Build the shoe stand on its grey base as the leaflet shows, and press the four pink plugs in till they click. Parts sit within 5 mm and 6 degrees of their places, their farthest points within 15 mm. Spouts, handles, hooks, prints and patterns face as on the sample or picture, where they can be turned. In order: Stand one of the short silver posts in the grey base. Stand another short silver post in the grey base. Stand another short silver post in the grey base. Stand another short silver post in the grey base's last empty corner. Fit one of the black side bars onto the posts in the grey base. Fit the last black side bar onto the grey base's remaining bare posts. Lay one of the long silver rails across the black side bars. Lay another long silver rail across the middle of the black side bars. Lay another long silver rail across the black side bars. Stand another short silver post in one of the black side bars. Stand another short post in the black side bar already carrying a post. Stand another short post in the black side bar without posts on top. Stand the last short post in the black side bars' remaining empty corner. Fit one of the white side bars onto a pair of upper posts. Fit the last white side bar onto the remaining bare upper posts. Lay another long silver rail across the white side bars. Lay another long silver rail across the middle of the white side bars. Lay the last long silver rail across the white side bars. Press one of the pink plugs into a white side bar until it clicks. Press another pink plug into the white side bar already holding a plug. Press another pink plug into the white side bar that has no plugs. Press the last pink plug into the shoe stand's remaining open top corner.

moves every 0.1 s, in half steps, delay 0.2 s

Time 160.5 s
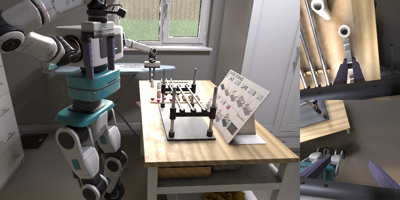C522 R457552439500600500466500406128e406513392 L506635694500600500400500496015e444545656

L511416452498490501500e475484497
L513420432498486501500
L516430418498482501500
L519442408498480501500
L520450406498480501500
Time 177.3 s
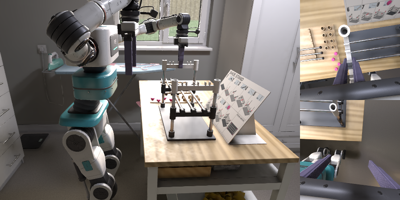C522 R482552454500600500496500400128e449513394 L546575566500600500506500400015e500521625

L501528502499500503500
L501518502
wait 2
L500508500
L500502500500500500525
L500500500
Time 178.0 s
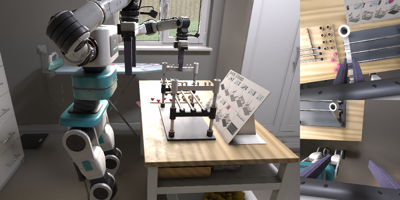C522 R482552454500600500496500400128e448514394 L546578566500600499506499400015e500521625

hold
hold
hold
hold
L499494498
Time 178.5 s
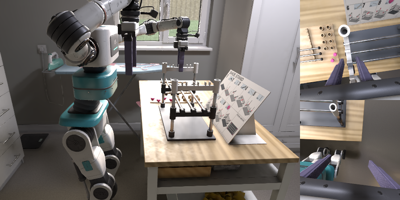C522 R483552454500600500496500400128e449513394 L546578566500600499506499400040e500521625

L499472498
L501448502
L501434519500508500500
L501434539500516500497
L503468559500526500500
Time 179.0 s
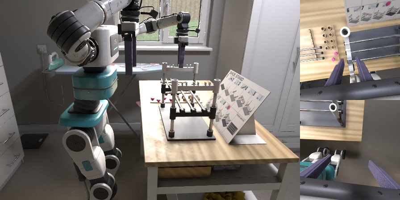C522 R483552454500600500496500400128e449513394 L546568567500600499503499400040e500518625

L503506576500534500500e472508544
L504532585500538500500
L504544585500538500494
L504552583503538501500
L504554583502538499500
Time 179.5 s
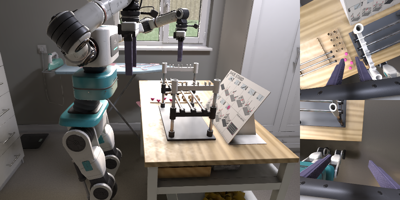C522 R483552454500600500496500400128e449514394 L547570588500600498472498404031e492521637

L504556583502536499500
L504556583502536499500e465524536
L505556582500538500500e465520531
L504556583500538500500e471520525
L504556583502538499500
